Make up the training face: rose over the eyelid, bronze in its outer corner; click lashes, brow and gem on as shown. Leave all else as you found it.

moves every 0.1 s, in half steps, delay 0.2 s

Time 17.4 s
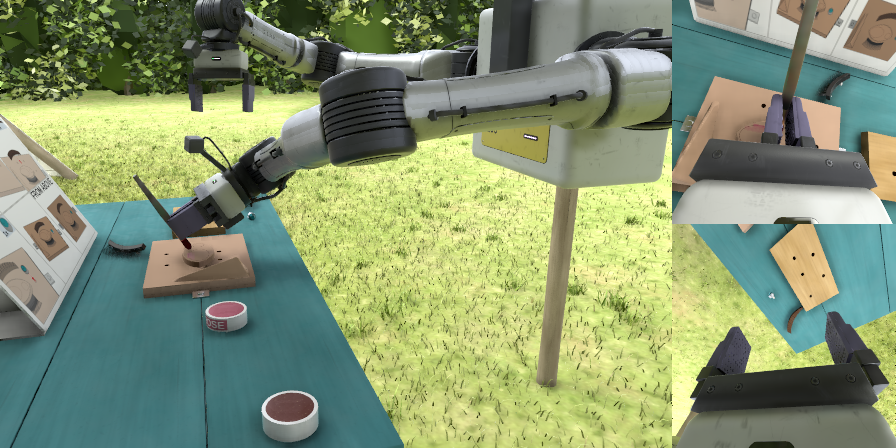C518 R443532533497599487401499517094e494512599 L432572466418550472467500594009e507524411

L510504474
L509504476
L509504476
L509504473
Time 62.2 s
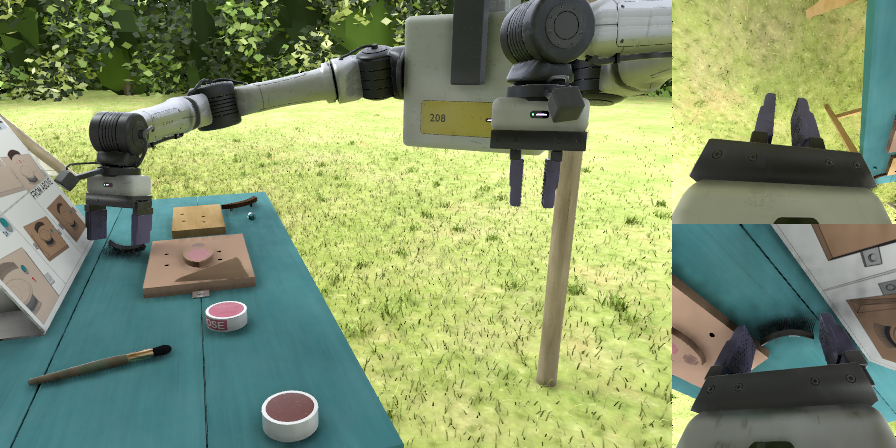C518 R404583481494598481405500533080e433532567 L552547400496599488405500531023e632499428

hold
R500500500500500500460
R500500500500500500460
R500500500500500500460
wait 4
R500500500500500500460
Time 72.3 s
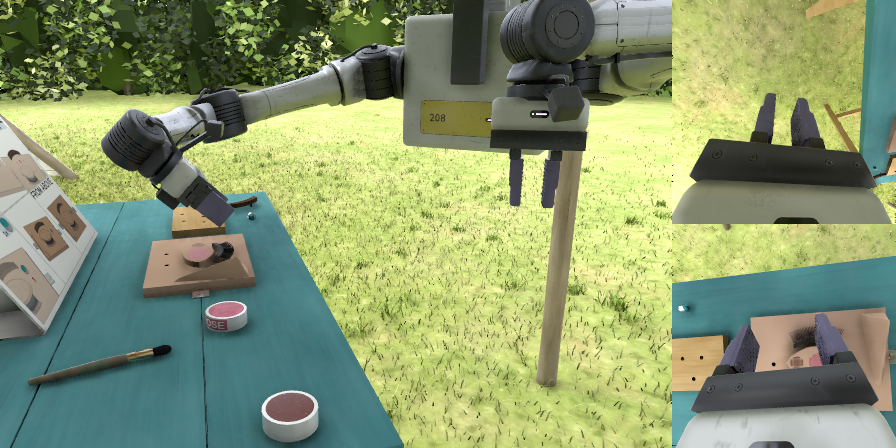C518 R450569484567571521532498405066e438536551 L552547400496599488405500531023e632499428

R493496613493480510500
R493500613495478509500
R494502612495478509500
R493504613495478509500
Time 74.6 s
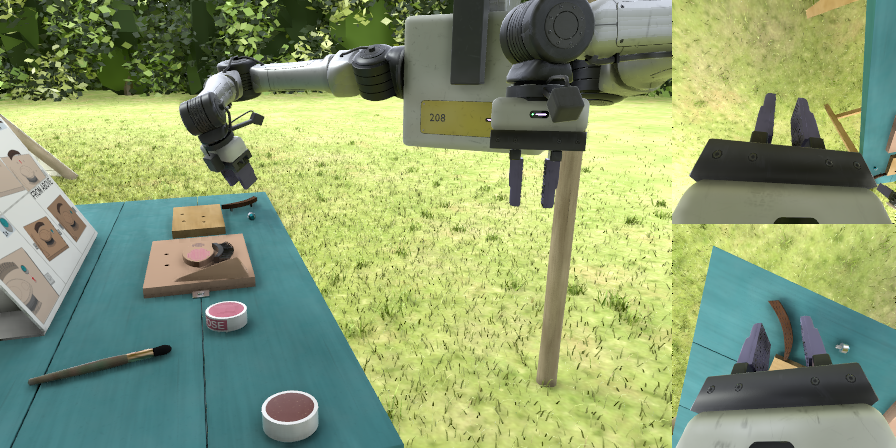C518 R447575558535587536572500430040e439520621 L552547400496599488405500531023e632499428

R499524499
R500510500
hold
hold
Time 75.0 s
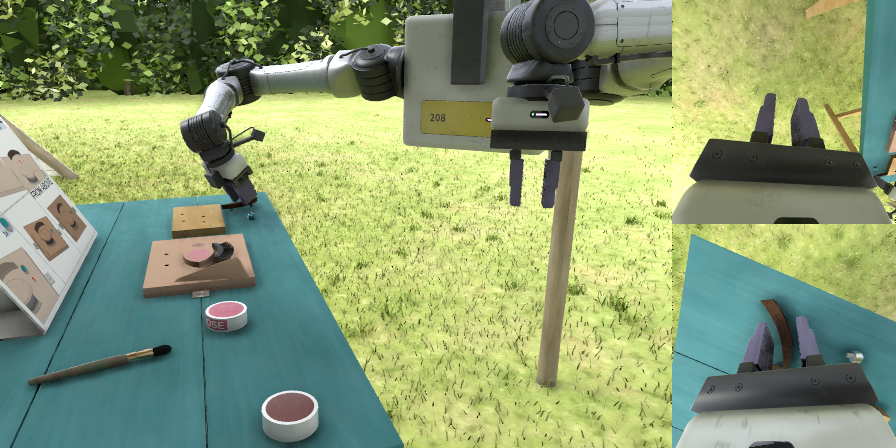C518 R448583558535586536571500429031e438522620 L552547400496599488405500531023e632499428

R500500500500500500469
hold
hold
hold
hold
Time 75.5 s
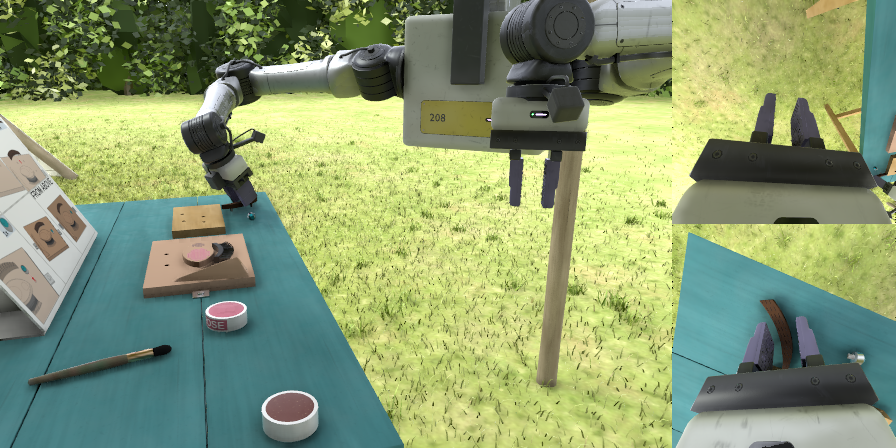C518 R448583558535587536571500429027e438522620 L552547400496599488405500531023e632499428

hold
hold
hold
R500492500
R500480500
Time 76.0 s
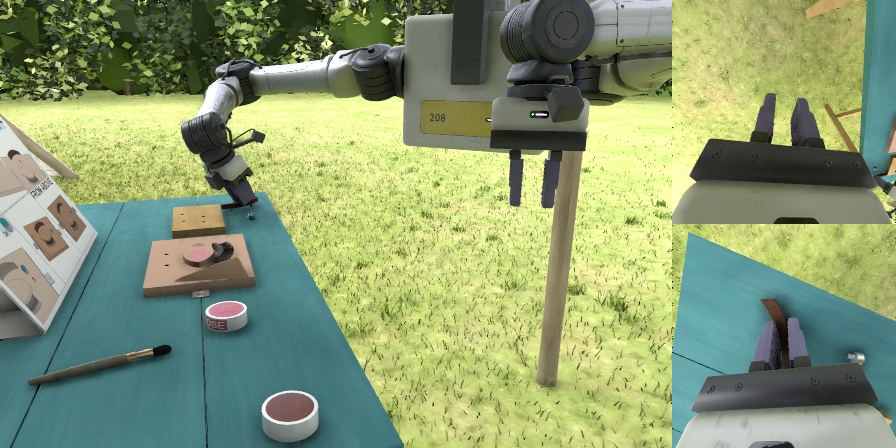C518 R448583558535587536571500429014e438522620 L552547400496599488405500531023e632499428

R499458499
R497440492499502501500
R493440469494508503500
R489454444490514505500
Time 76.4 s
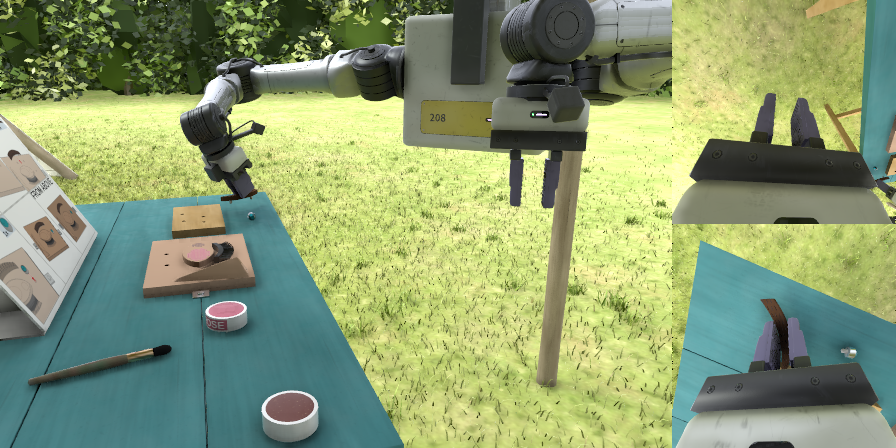C518 R447577558535587535571500429014e439521621 L552547400496599488405500531023e632499428

R486472416486522506500
R482486396482526511500e479516443
R480492389481530512500e481516436
R479494388479532511500e483516436
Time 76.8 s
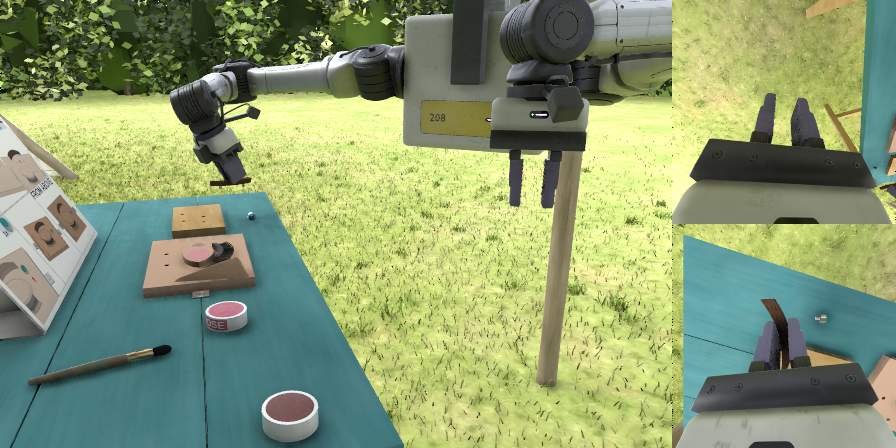C518 R445569544535591524561497421014e437522616 L552547400496599488405500531023e632499428

R479498385478532509500e485514434
R479500385478532509500e488514434
R479498385478532507500
R479500385476532505500
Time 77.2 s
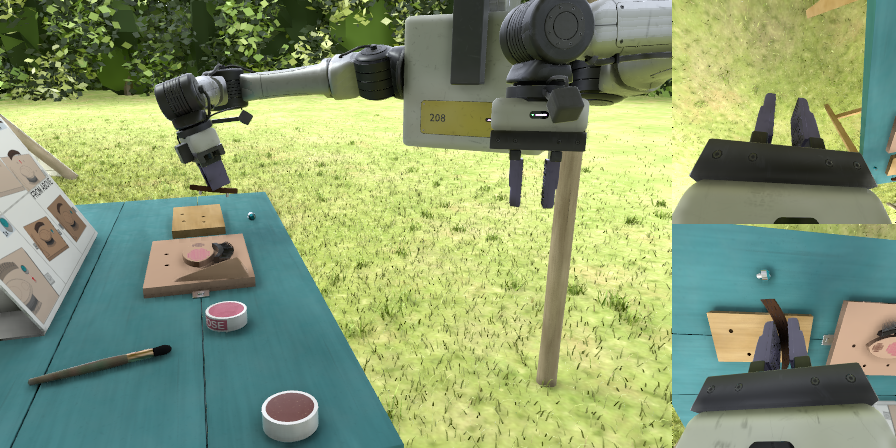C518 R440568520531595503543489410014e433525602 L552547400496599488405500531023e632499428

R477504383476532505500
R477506383477532504500
R477508383476532502500
R479510385475532501500
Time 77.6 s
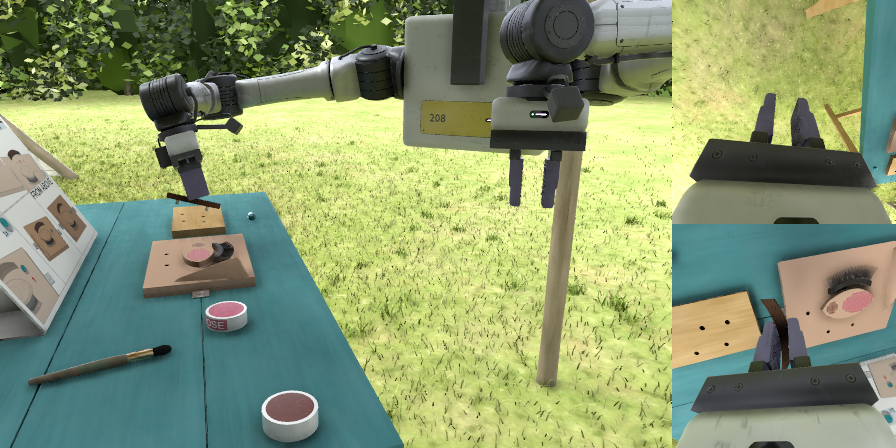C518 R435567496526595481522475406014e431529588 L552547400496599488405500531023e632499428

R479510390476530499500
R481510397479528499500
R483508421484522499500
R488506451490520496500
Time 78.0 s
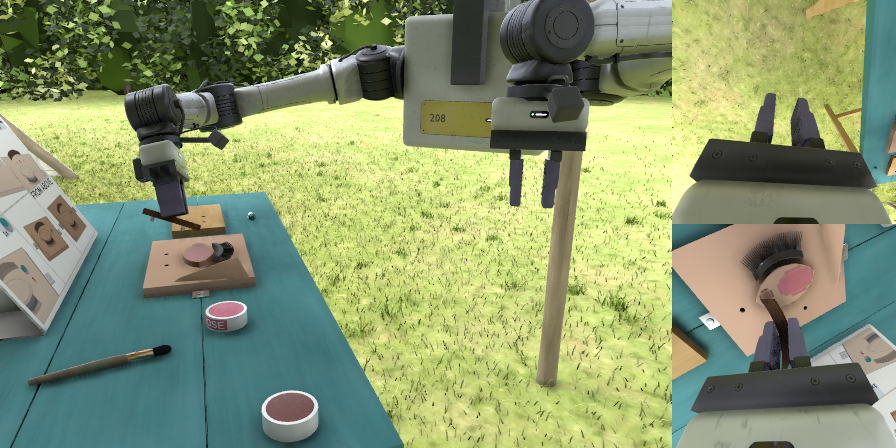C518 R431569472520590461501460408014e432534573 L552547400496599488405500531023e632499428

R493504478501546482500
R497504494511576461500
R500502500517592450500
R500500500518594448500e499494501
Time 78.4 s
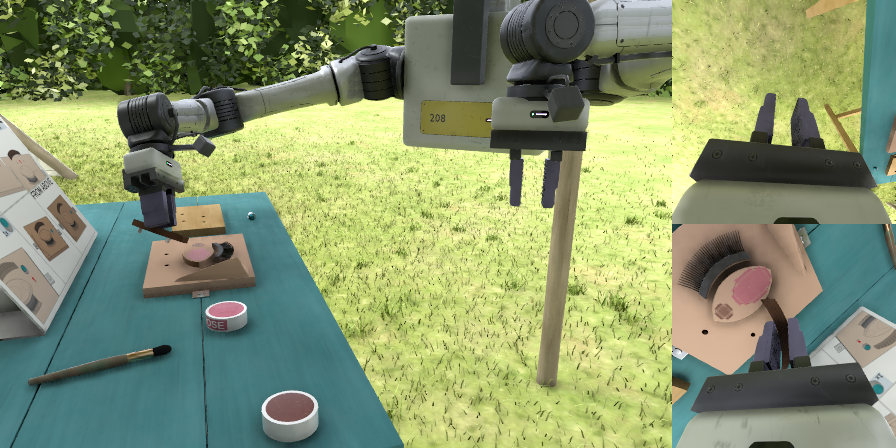C518 R429570463516587453471459414014e434536565 L552547400496599488405500531023e632499428

R500500500519594450500
R500500500517588453500
R500500500512556470500
R500500500505522488500
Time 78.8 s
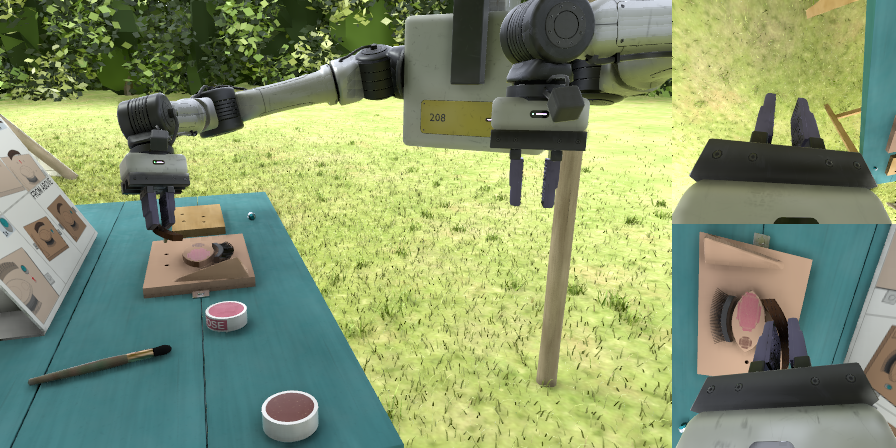C518 R429570463516587453413490452014e434535565 L552547400496599488405500531023e632499428

hold
hold
hold
hold
hold
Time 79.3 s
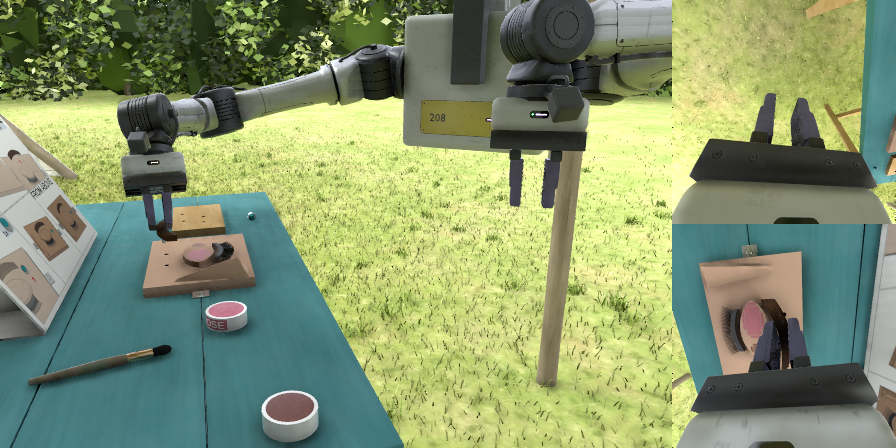C518 R429570463516587453405500468014e434536565 L552547400496599488405500531023e632499428

R500512500
R500526500500498500500
R500540500501498499500
R500544500501498499500
R500538500
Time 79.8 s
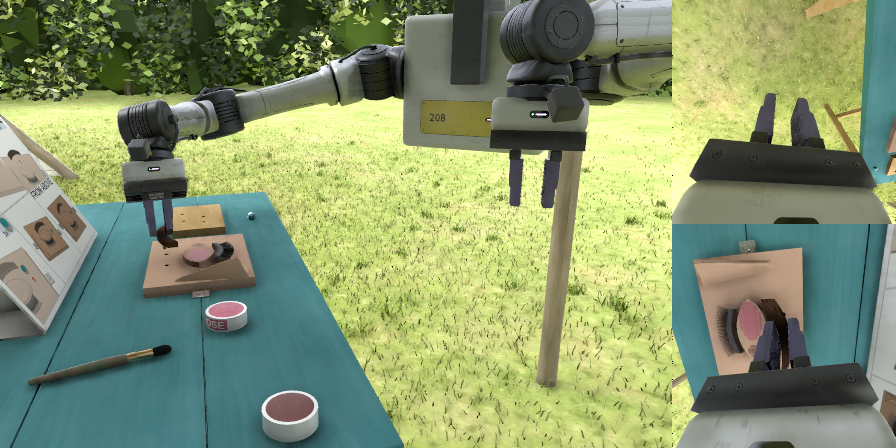C518 R429574463517587453406500467014e434537565 L552547400496599488405500531023e632499428

R499524501
hold
R500502500
hold
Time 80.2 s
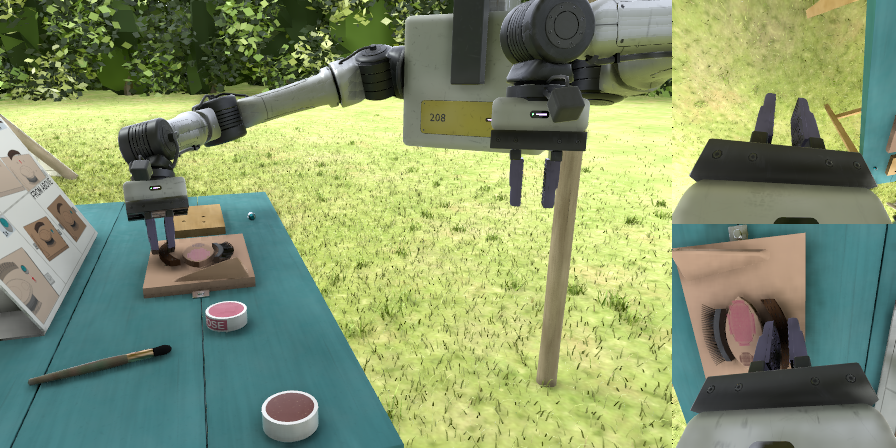C518 R429580463518587454406501466014e435540564 L552547400496599488405500531023e632499428

hold
R500504500
R500508500
R500512500
R500516500
R500518500
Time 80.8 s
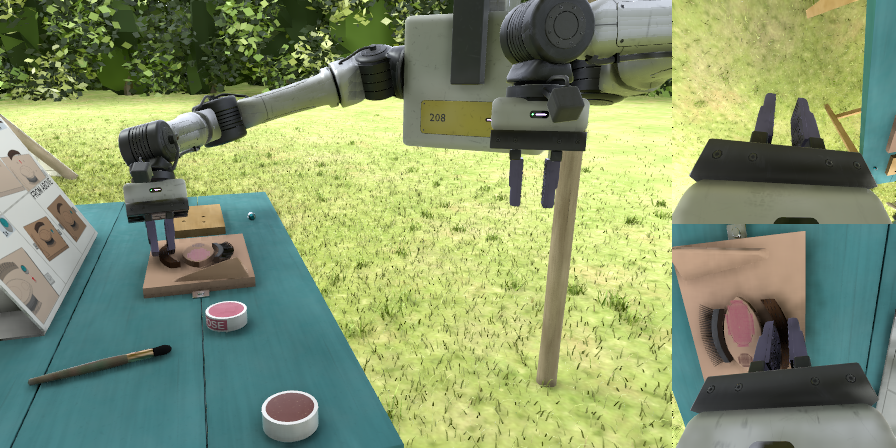C518 R429581463517587454406501466014e435540565 L552547400496599488405500531023e632499428

R500522500
hold
hold
hold
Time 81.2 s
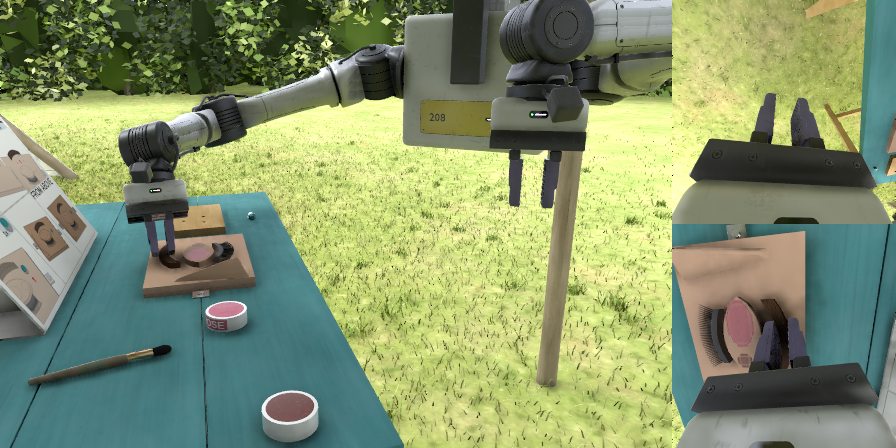C518 R429581463518587454406501466014e435540565 L552547400496599488405500531023e632499428

R500508500
R500498500
R500496500
hold
hold
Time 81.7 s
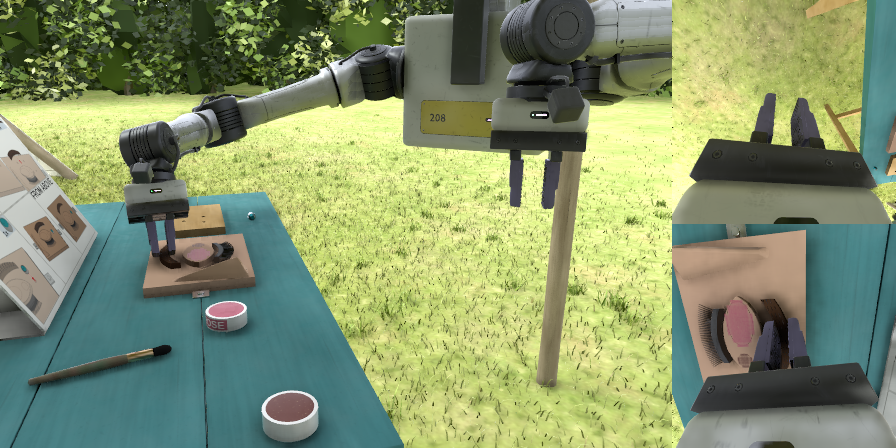C518 R429581463517587454406501466013e435541565 L552547400496599488405500531023e632499428

R500498500500500500513
R500500500
hold
hold
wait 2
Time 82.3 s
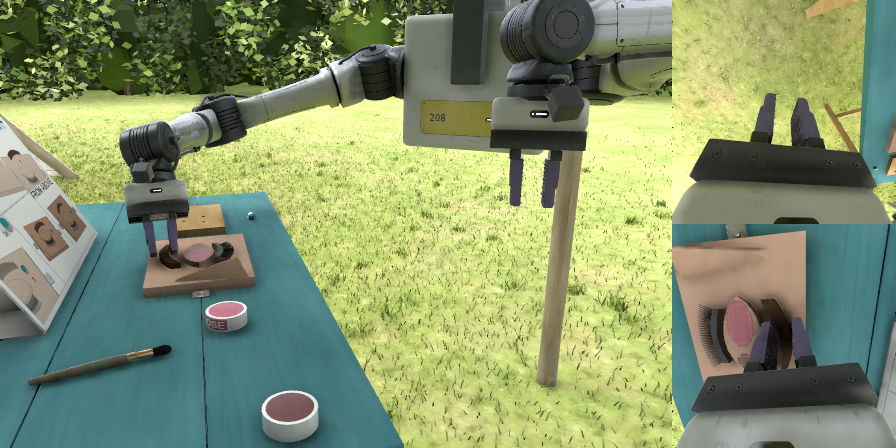C518 R429581463517587453406501466026e435540565 L552547400496599488405500531023e632499428

hold
R500490500
R500478503501500499513
R503462511
R508452524501500501500
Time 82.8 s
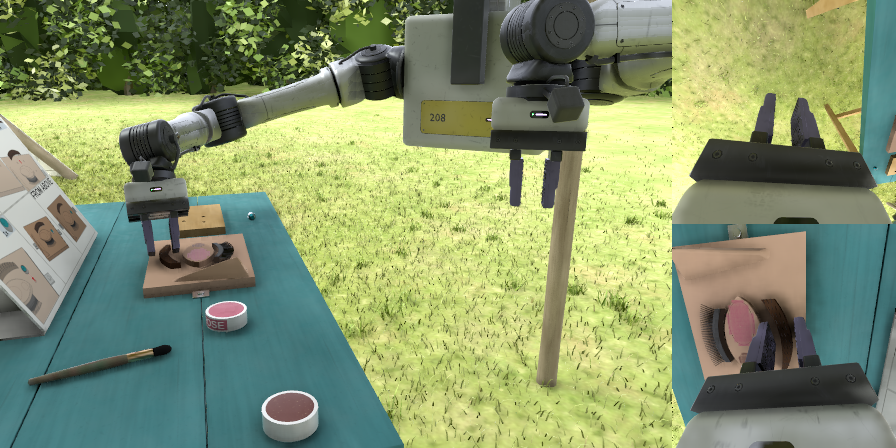C518 R429580463517587454406501466026e435540565 L552547400496599488405500531023e632499428

R519458550506498503500
R530470574510498504500
R536484591512498505500
R539492599512498505500
